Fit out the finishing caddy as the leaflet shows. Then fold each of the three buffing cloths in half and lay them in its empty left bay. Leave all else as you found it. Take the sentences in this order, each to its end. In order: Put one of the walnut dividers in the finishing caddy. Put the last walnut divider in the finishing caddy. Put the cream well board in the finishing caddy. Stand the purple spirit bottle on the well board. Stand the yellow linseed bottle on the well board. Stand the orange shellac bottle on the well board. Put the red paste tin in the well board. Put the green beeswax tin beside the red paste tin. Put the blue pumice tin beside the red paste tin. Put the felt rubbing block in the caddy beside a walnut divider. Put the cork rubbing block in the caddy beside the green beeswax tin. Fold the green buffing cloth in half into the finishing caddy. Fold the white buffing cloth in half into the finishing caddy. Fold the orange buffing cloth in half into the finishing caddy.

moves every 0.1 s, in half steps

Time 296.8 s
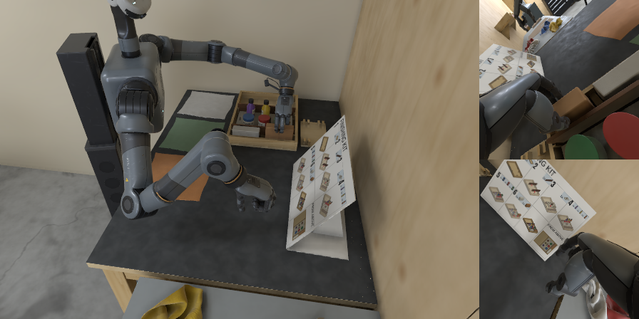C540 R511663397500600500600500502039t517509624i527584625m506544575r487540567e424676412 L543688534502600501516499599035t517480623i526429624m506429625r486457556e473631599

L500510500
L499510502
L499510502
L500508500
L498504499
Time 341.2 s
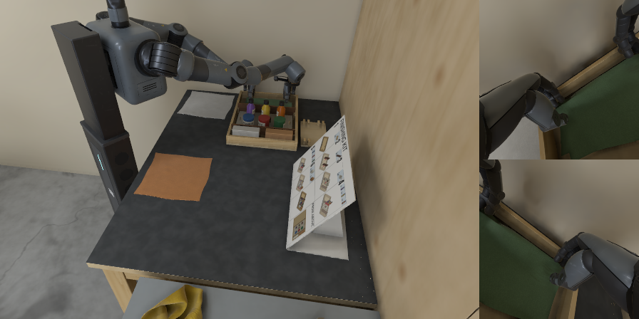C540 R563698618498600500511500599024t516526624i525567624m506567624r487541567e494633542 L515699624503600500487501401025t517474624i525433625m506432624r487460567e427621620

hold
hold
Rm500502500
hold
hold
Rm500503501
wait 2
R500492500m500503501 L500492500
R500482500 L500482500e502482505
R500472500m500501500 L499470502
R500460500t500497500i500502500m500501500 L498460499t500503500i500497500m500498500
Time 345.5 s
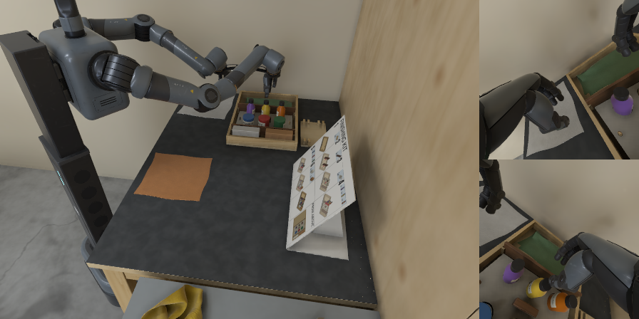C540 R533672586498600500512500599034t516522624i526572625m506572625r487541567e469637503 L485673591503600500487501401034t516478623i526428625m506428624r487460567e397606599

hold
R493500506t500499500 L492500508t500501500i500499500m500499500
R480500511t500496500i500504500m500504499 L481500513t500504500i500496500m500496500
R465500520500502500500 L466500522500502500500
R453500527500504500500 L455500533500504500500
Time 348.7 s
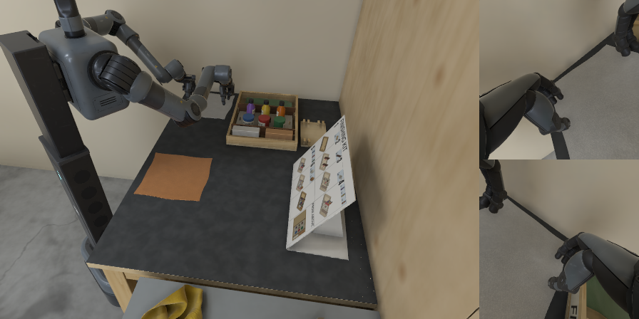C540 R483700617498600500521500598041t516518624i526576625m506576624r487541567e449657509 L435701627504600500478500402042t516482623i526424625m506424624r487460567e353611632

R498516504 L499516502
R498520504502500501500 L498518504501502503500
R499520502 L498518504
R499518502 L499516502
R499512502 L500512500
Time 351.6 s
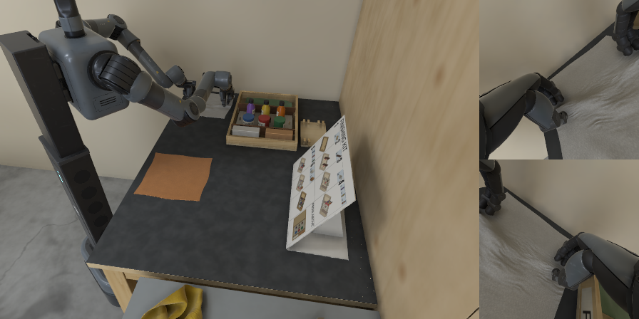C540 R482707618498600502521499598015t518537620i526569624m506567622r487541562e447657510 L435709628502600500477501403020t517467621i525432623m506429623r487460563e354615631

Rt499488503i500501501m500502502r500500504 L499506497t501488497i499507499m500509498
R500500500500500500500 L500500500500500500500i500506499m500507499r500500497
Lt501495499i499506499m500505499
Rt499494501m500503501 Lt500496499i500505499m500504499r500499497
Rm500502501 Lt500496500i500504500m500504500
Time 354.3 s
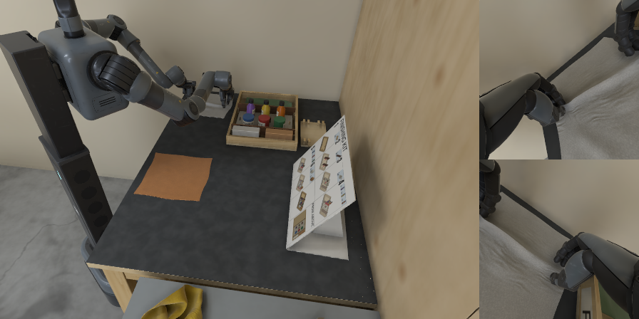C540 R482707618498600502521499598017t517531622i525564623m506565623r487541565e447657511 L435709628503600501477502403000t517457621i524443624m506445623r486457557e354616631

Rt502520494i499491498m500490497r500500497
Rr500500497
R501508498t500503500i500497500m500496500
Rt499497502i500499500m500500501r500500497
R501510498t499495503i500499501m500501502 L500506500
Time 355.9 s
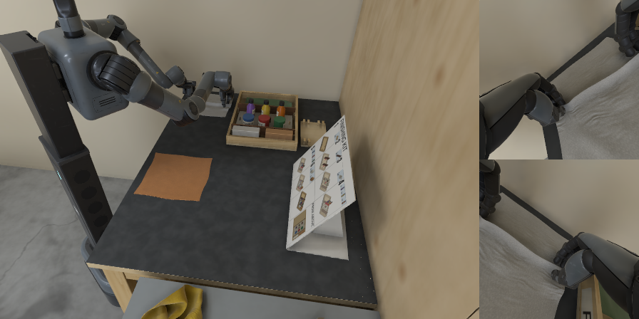C540 R482707619498600503521498598013t517533623i525564624m506562624r487540566e447657511 L435709628503600501477502403000t517457621i524443624m506445623r486457557e354616630

R501512498t500498501i500501500m500501501
Rt500504499i500497499m500498499r500501499 L500508500
Rt501510498i500494499m500495499r500500497
R501510498t501511496i499494498m500494498
Rt502519493i499492498m500492497r500500497
Rt502519493i499492498m500492497r500500497
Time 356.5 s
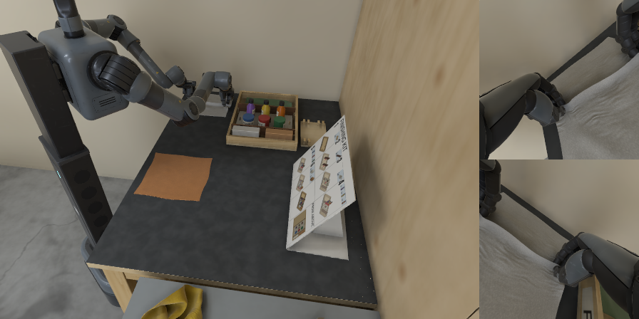C540 R482707618498600502521498598000t518543620i525558623m506556622r487540563e447657511 L435709628503600501477502403000t517457621i524443624m506445623r486457557e354616631

R502508501t502516493i499492497m500493497r500500497
Rt502516493i499491497m500493497r500500497
Rt502517492i499490497m500493497r500500497 Li499513495
hold
R501510498t502518492m500492497r500501498
hold
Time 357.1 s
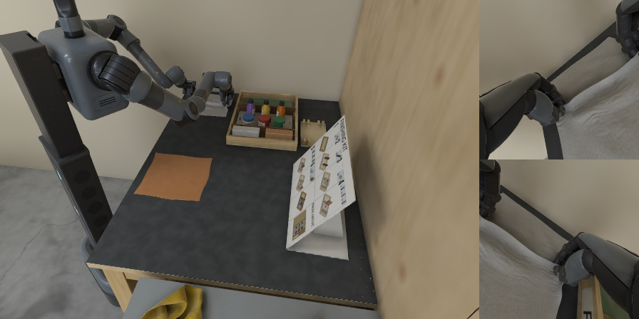C540 R482707619498600503521498598000t518543620i524557623m506554622r487541558e447657511 L435709628503600501477502403000t517457621i524443624m506445623r486457557e354616631

Ri499489496m500492496r500501499
Rt502519491r500501499
Rm500491496r500501499
Rr500501499
Rr500501499
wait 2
R503508499 L500506500
R503502499e508496497 L501498498
R501490498i499488496e511494494 L501488498
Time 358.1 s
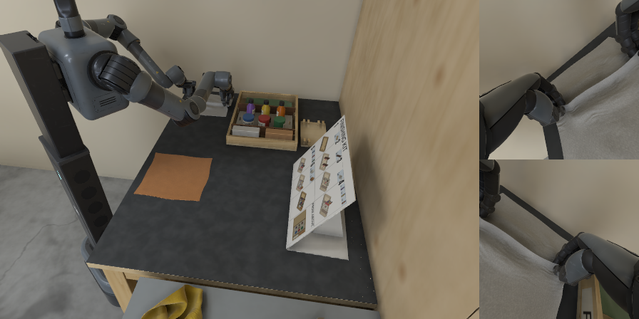C540 R482707619497600502521498598000t518544621i524557623m506554622r486543556e448657510 L435709628503600501477501403000t517457621i524443624m506445623r486457557e354615631

R501478498e511494494 L502474501
R501462498e510494498 L500462500
R501454498t503520491 L499454497
R500448500498500499500 L501448498499500502500
R502444501i499488495m500491495 L500444500
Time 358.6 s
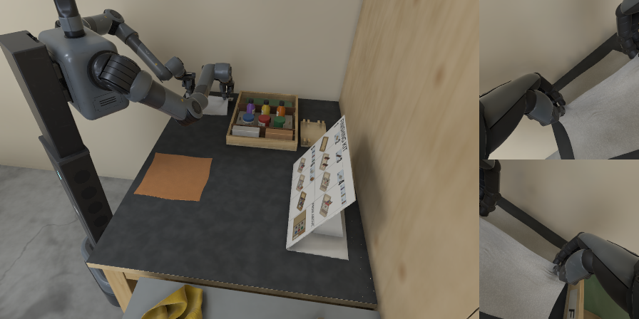C540 R482697618498600501522499598000t518544621i524557624m506554623r486543556e451655509 L435698628502600500477501403000t517457621i524443624m506445623r486457557e352610632

R502442501 L500442500
R503442499t503521490i499487495 L501440498e494464504
R503442499 L501440498
R503440499499500502500 L501442498497498501500
R501442498497498501500m500490495 L501444498
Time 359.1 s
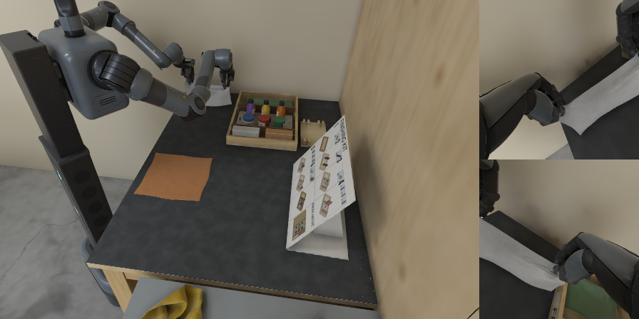C540 R483679618497600501521500598000t518544621i524557624m506554623r486543556e454651510 L435681627502600499478499402000t517457621i524443624m506445623r486457557e349601633

R501444498 L500442500
R503442499 L502442496
R504442495 L503442493e496468498
R509444491 L507444488e504466495
R512446488 L511444485
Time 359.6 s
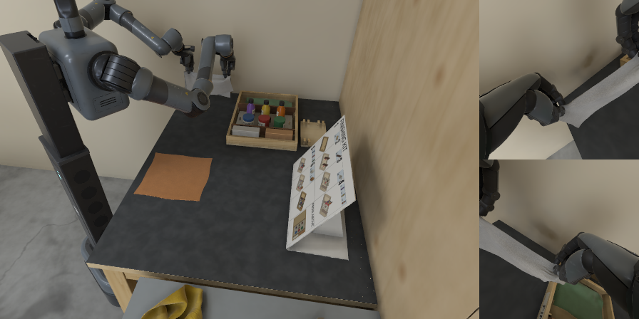C540 R484664616497600500521500598000t518544621i524557624m506554623r486543556e457647512 L437665626502600499478499402000t517457621i524443624m506445623r486457557e348593633

R515446487 L514446484500498500500
R516448483500498500500 L515448480
R518454479 L517454477
R521458477 L520460474499498502500
R526466472499498502500 L525468469
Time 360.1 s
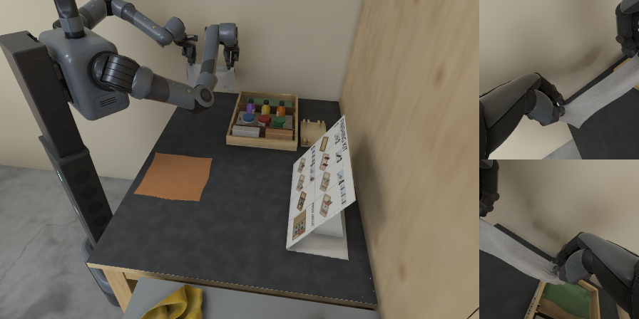C540 R489651611497600500520500598000t518544621i524557624m506554623r486543556e461643511 L442652620502600499480499402000t517457621i524443624m506445623r486457557e352589631

R529474469 L529474465
R532484466 L532482462
R537490462 L535490461501498498500e547494482
R538494458500498500500 L536496457e548494480
R539496456 L537498455
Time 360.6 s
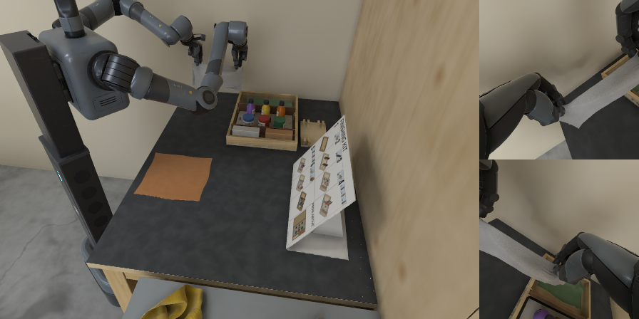C540 R499648601497600500518500598000t518544621i524557624m506554623r486543556e465641505 L451649609502600499481499402000t517457621i524443624m506445623r486457557e364587627

R538498458 L537498455
R538498458 L537498455500498500500
R538498458498498499500 L537498455
R539498456 L535498454
R539498456500498500500 L535498454500500500500
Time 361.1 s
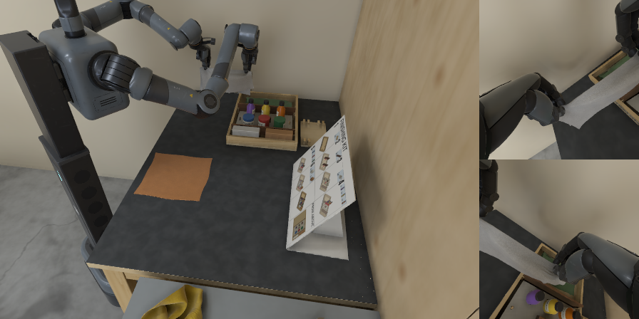C540 R509647589497600500517501599000t518544621i524557624m506554623r486543556e468641498 L462649597502600499482499402000t517457621i524443624m506445623r486457557e377589620

R539498456 L537498455e545498463
R539498456 L537498455500498500500e544496460
R538498458 L537498455
R538498458 L535498456
R537498462500498500500 L534498458
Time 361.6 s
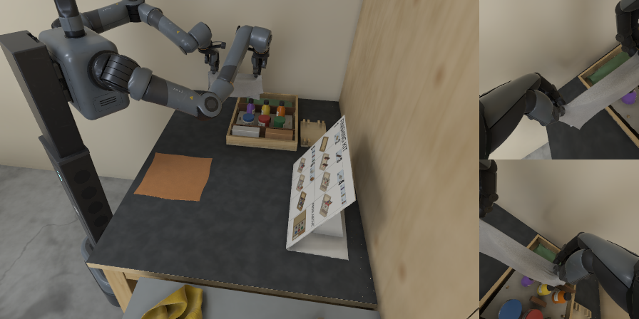C540 R520647578497600500516501599000t518544621i524557624m506554623r486543556e470639492 L472648585501600499483499401000t517457621i524443624m506445623r486457557e389589609

R533498464 L532498462
R530498467 L528498466500498500500
R526498470 L524498471
R524498476 L522498475
R518500479500498500500 L518500479
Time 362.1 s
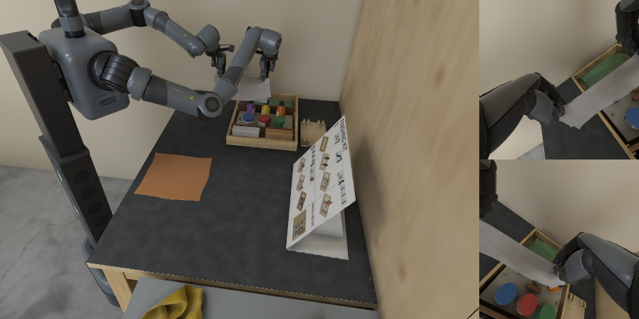C540 R527647570497600500515501599000t518544621i524557624m506554623r486543556e472637489 L480648576501600499484499401000t517457621i524443624m506445623r486457557e396591599

R516498483 L514500482
R513498486 L510500487
R509498491 L507500490
R505500493 L504498495
hold
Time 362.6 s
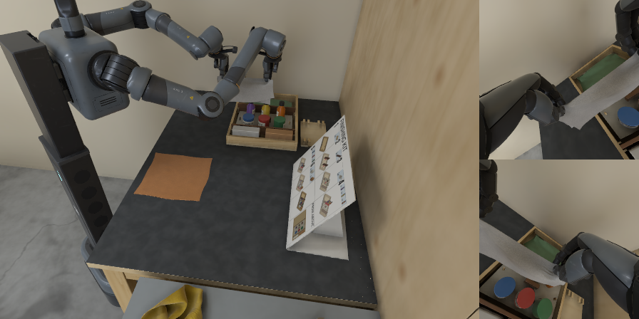C540 R530646567497600500515501599000t518544621i524557624m506554623r486543556e473636487 L482648574501600499484499401000t517457621i524443624m506445623r486457557e399591595

hold
L497500501
hold
hold
hold
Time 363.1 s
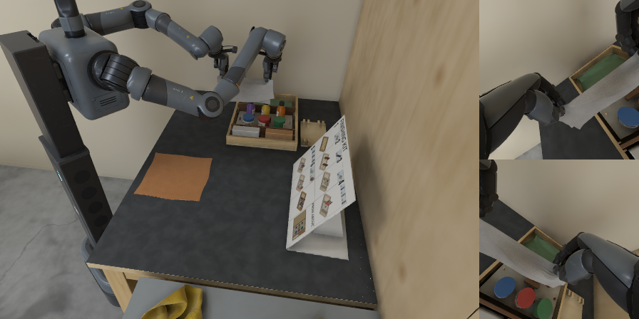C540 R530646567497600500515501599000t518544621i524557624m506554623r486543556e473636487 L482648574502600499484499401000t517457621i524443624m506445623r486457557e399591595

hold
hold
hold
hold
B502500500
B510500500
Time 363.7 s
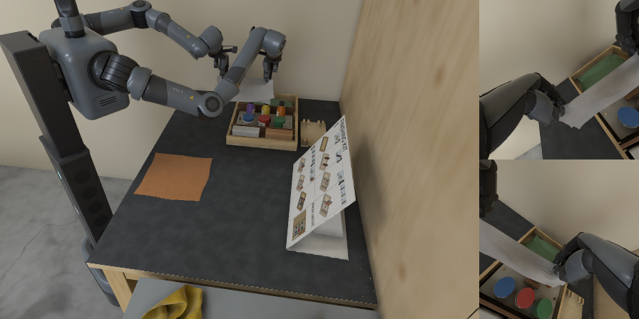C540 R530646567497600500515500599000t518544621i524557624m506554623r486543556e473636488 L482647574502600499484499401000t517457621i524443624m506445623r486457557e399591595

B522500501
B535500501
B546500502
R508506508 B553500502
B555500502
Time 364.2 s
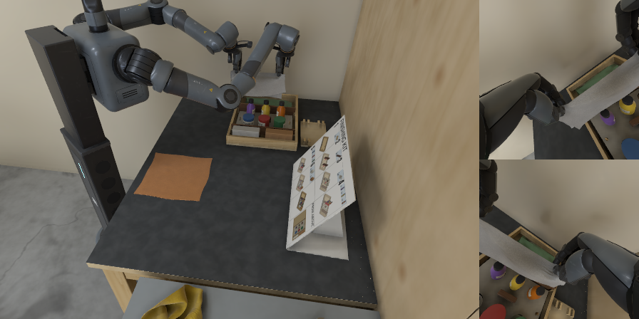C540 R545646581497600500515501599000t518544621i524557624m506554623r486543556e487636501 L497648588502600499484499401000t517457621i524443624m506445623r486457557e413591609

B552500501
B546500501
B537500501
B524500501
B510500500
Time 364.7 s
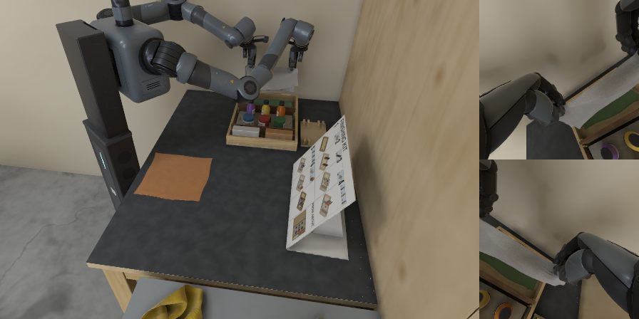C540 R562647599496600499514501599000t518544621i524557624m506554623r486543556e504636517 L514648605501600499485499401000t517457621i524443624m506445623r486457557e429591624

hold
hold
hold
hold
hold
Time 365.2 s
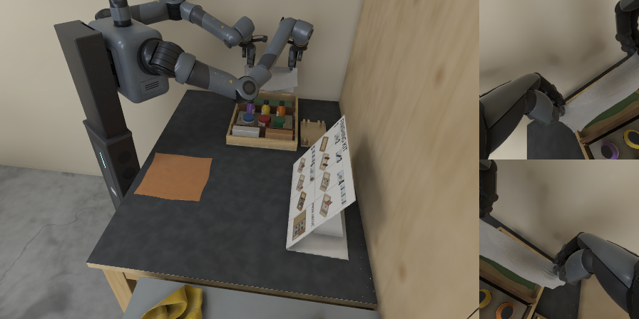C540 R561646598497600500514501599000t518544621i524557624m506554623r486543556e504636517 L513648604502600499485499401000t517457621i524443624m506445623r486457557e430591625

hold
hold
hold
hold
hold
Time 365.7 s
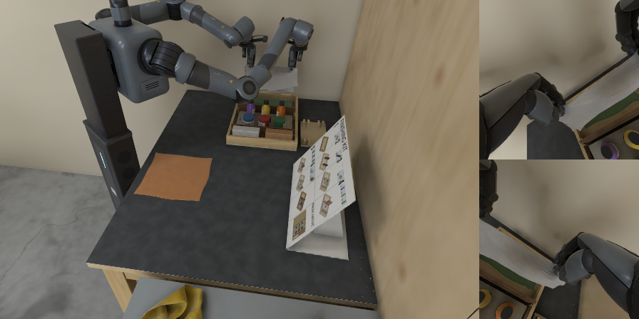C540 R561646597497600500514501599000t518544621i524557624m506554623r486543556e504636517 L513648604502600499485499401000t517457621i524443624m506445623r486457557e430591625

hold
hold
hold
hold
hold
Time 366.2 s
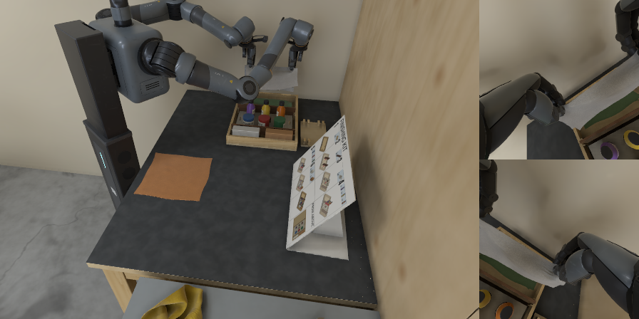C540 R561646597497600500514501599000t518544621i524557624m506554623r486543556e504636517 L513648604502600499485499401000t517457621i524443624m506445623r486457557e430591625

hold
R500500500
hold
hold
hold
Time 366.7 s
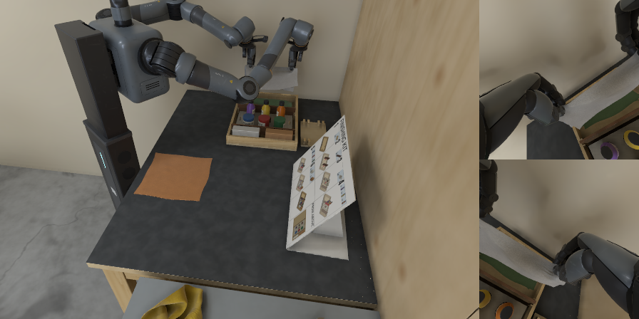C540 R561646598497600500514501599000t518544621i524557624m506554623r486543556e504636517 L513648604502600499485499401000t517457621i524443624m506445623r486457557e430591625

hold
hold
hold
hold
hold
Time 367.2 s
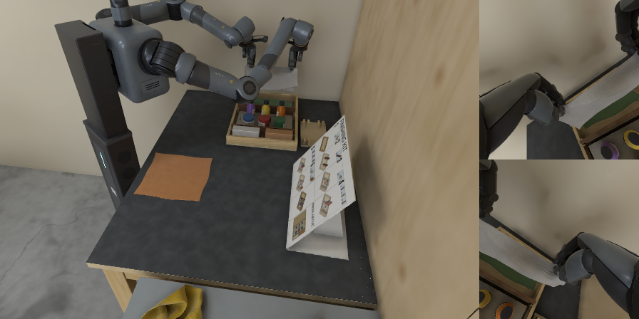C540 R561646598497600500514501599000t518544621i524557624m506554623r486543556e504636517 L513648604502600499485499401000t517457621i524443624m506445623r486457557e430591625

hold
hold
hold
hold
hold
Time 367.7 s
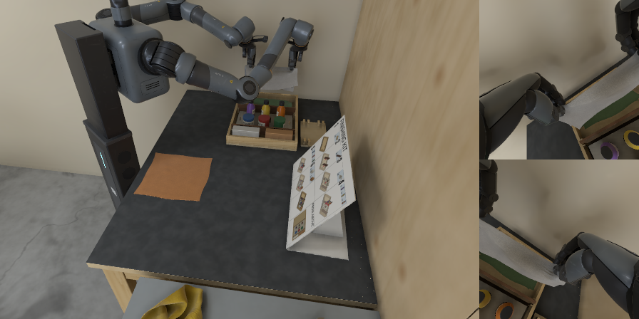C540 R561646598497600500514501599000t518544621i524557624m506554623r486543556e504636517 L513648604502600499485499401000t517457621i524443624m506445623r486457557e430591625

hold
hold
hold
R500504500 L500504500
R499510497 L498510499
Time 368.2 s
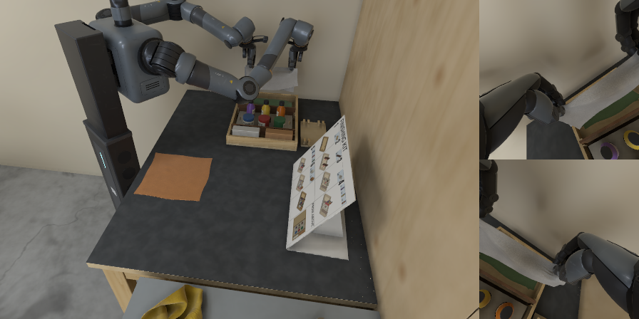C540 R561647598497600500514501599000t518544621i524557624m506554623r486543556e504636517 L513648604502600499485499401000t517457621i524443624m506445623r486457557e430591625

R497518497 L498516499
R497520497500502500500 L498522499500502500500
R495524496 L498526499501502498500
R496530494501502498500 L496528498501502498500
R496530494501502498500 L496528498
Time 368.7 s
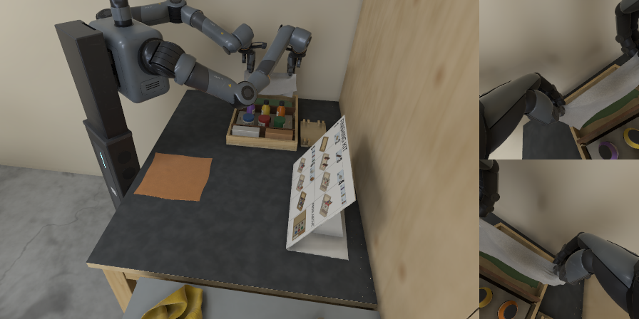C540 R560653596497600500515500599000t518544621i524557624m506554623r486543556e502640515 L513654603502600499483500401000t517457621i524443624m506445623r486457557e430594625

R496528494 L498528499500502500500
R496528494500502500500 L498530499501502498500
R496530494 L497530501
R495530496501502498500 L496528498
R495530496 L496528498500502500500
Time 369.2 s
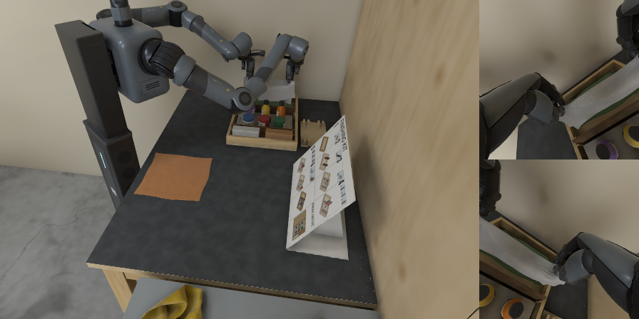C540 R559661595498600500517500599000t518544621i524557624m506554623r486543556e500645512 L512662603503600499482500402000t517457621i524443624m506445623r486457557e430598626

R496530494500502500500 L497530497
R497530492 L499530497e503506497
R496528494 L499528497
R498530495 L499528497501502498500
R498530495500502500500 L498528495
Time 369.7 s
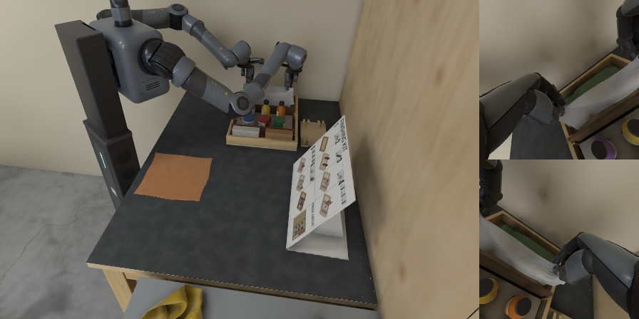C540 R559670593498600501518500598000t518544621i524557624m506554623r486543556e497648510 L512671602503600500481501402000t517457621i524443624m506445623r486457557e430601625

R498530495 L498530495
R499530493 L500530496
R501528494 L500528496
R498526499 L498526499
R499524506 L500526504
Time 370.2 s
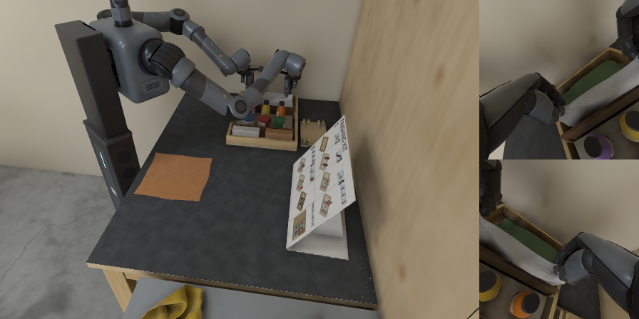C540 R558677592498600500519500598000t518544621i524557624m506554623r486543556e495651508 L512678601503600500480501402000t517457621i524443624m506445623r486457557e431606623

R502522514 L501522512
R502520521 L501520518
R503520523501498498500 L504520521500498500500
R503518523 L503520523
R503518523 L504518521
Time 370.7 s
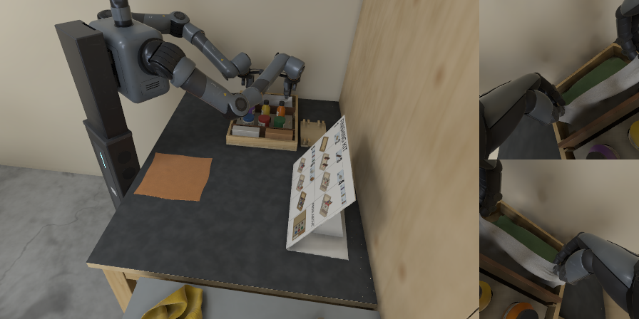C540 R559683598498600501518500598000t518544621i524557624m506554623r486543556e495651512 L513685606503600500481501402000t517457621i524443624m506445623r486457557e430609624

R503518523 L504518521
R503518523500498500500 L504520521500498500500
R505518524 L503520523e497504501
R503520523 L503518523
R502518525 L504518521
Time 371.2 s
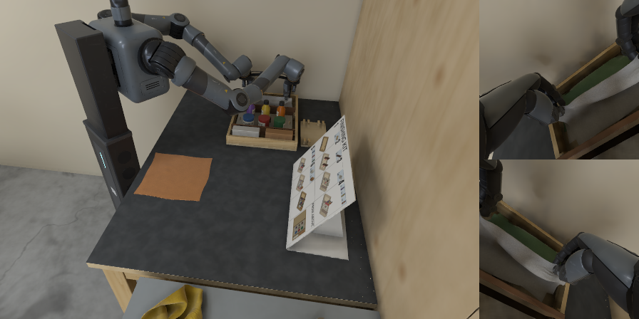C540 R560688604498600501517500599000t518544621i524557624m506554623r486543556e495650519 L514689612503600500482500402000t517457621i524443624m506445623r486457557e430611624

R503518523500498500500 L504520521500498500500
R503518523 L504520521
R503518523 L501518522501498498500
R503516523499498497500 L502516521
R502516521 L503516519
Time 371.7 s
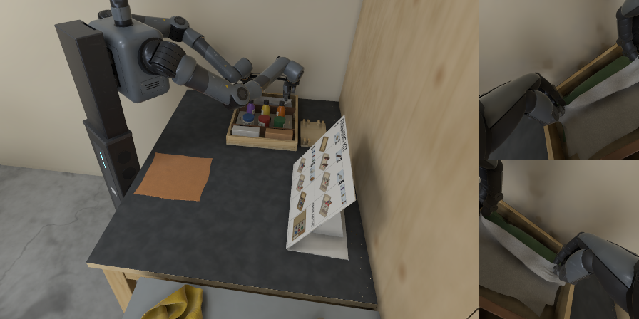C540 R561694611499600500515500599000t518544621i524557624m506554623r486543556e496647526 L514695618504600500484501401000t517457621i524443624m506445623r486457557e429614625

R503514519 L502514516
R502512514 L502512514500498500500
R503508512 L503510512
R500508509 L501508507
R499506506 L500504504
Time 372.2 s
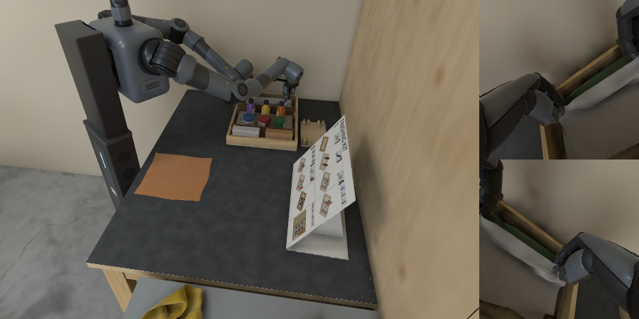C540 R562697614499600500515500599000t518544621i524557624m506554623r486543556e496645530 L515698621504600500485501401000t517457621i524443624m506445623r486457557e429617624

L498502504
hold
L500500500
hold
hold
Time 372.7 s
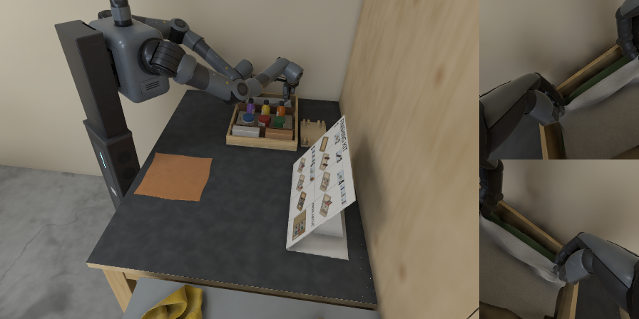C540 R562697614499600500515500599000t518544621i524557624m506554623r486543556e495645531 L515698622504600500485501401000t517457621i524443624m506445623r486457557e429617624

R501498503502498501500 L499498502
R501496507 L500496504
R501494512499498502500 L501494507499498502500
R501496512 L500494509
R501494512500498500500 L500494509
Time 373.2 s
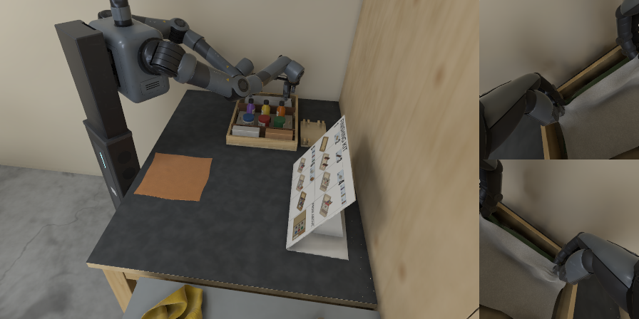C540 R562696616498600500514500599000t518544621i524557624m506554623r486543556e496643534 L515697623503600500485500401000t517457621i524443624m506445623r486457557e429617624

R500496509 L501496507
R501494507 L500496504
R500498504 L500496504500498500500
R501498503
L500500500
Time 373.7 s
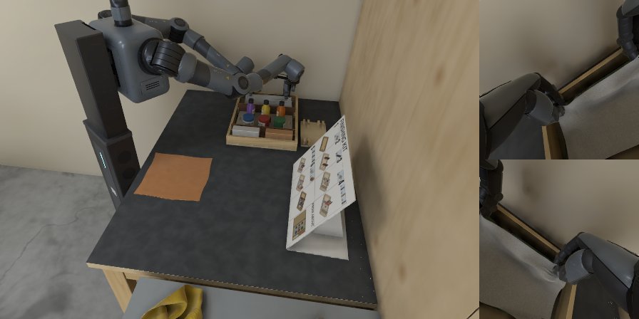C540 R563695618498600500513500599000t518544621i524557624m506554623r486543556e496641536 L515697625503600500486500401000t517457621i524443624m506445623r486457557e428616624

hold
R500500500
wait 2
R499496497 L499496497
R497492492 L499494493
R498488486 L499490488500502500500
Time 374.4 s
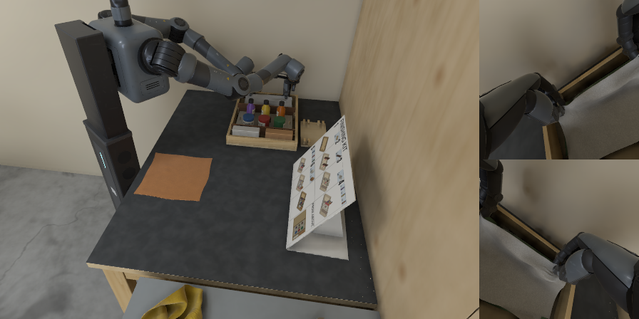C540 R562694617498600500513500599000t518544621i524557624m506554623r486543556e496642535 L515696624503600500486500401000t517457621i524443624m506445623r486457557e429616625

R497486481 L496486485
R498484479500502500500 L497482483498502499500e502482505
R496484479 L497480481
R496480479 L495480481500502500500
R497480477500502500500 L495480481
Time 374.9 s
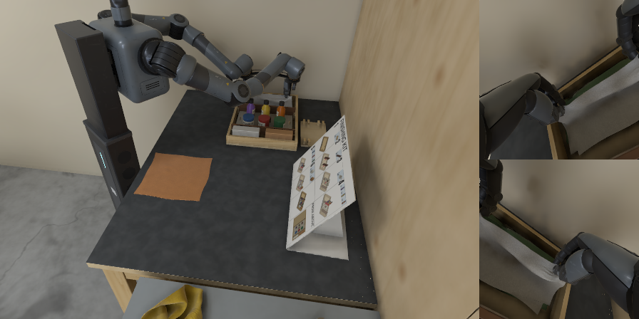C540 R562689612498600501514500599000t518544621i524557624m506554623r486543556e497645528 L514691619503600499484500401000t517457621i524443624m506445623r486457557e429612626

R495480476 L495480481500502500500
R495482476499502502500 L496482479500502500500
R497482477 L495482481500502500500
R497480477500502500500 L496480479500502500500
R497482477 L495480481500502500500
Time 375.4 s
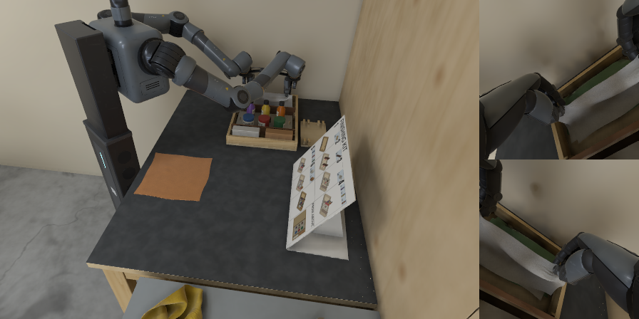C540 R561684605498600500516500599000t518544621i524557624m506554623r486543556e496648521 L514686613503600499482500402000t517457621i524443624m506445623r486457557e429610626

R497482477500502500500 L495480481500502500500
R497482477 L495482481500502500500
R497482477500502500500 L496482479500502500500
R495482476 L496482479500502500500
R495482476500502500500 L496484479
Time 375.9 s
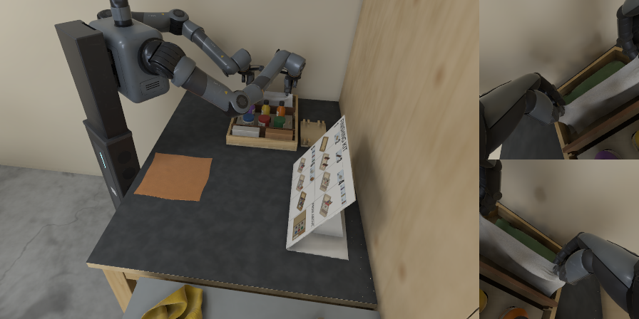C540 R560679599498600501518500598000t518544621i524557624m506554623r486543556e496649514 L513681607504600499481500402000t517457621i524443624m506445623r486457557e429607626

R495484476 L496484479500502500500
R495486476500502500500 L495484481
R498486479500502500500 L497486481500502500500
R497488481499502502500 L497490483e505488493
R498490484 L498492486499502502500
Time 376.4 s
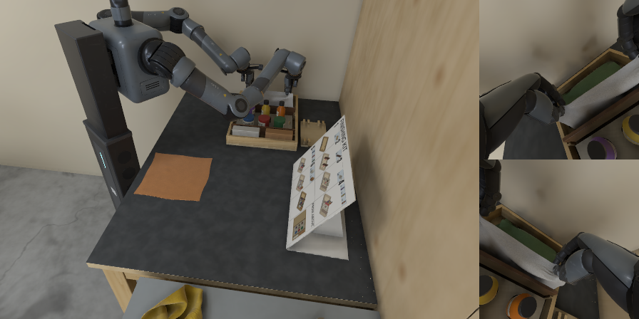C540 R559676593498600501520500598000t518544621i524557624m506554623r486543556e496650509 L512677602504600499479500402000t517457621i524443624m506445623r486457557e430605625

R498492486 L497492488
R498494490500502500500 L497492492500502500500
R499496493 L498496495
R500496496 L499498497
hold
